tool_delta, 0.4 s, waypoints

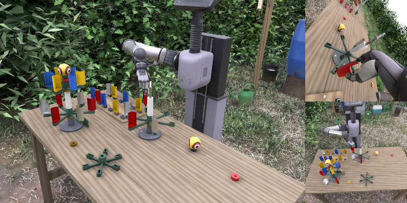R -32 495 1232, -1 100 0, 18 0 -98, 24, tips 13 14 104, 12 63 105, 5 38 53, -8 36 47. Base. Camera 686, 1 41 91, 100 -2 0

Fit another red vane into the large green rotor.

R503504533502502497485t501515497i502485497m500500500r500500500 B500500500
